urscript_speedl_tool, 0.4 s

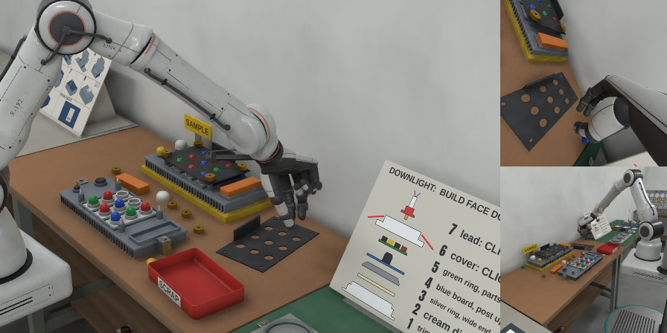R 107 806 1509, 27 96 -11, 37 0 93, 23, tips 21 44 177, 34 89 178, 9 89 178, -14 57 94, -30 55 85. Base. Camera 909, 1 41 91, 100 -1 0

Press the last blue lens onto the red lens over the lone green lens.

speedl(in_tool([-0.189, -0.001, 0.101, 0.06, -0.16, 0.17]), a=5)
rq_move(212)
set_thumb([0.000, 0.000, 0.000])
set_index([0.000, 0.000, 0.000])
set_middle([0.000, 0.000, 0.000])
set_ring([0.000, 0.000, 0.000])
set_little([0.000, 0.000, 0.000])
set_base([0.000, 0.000, 0.000])
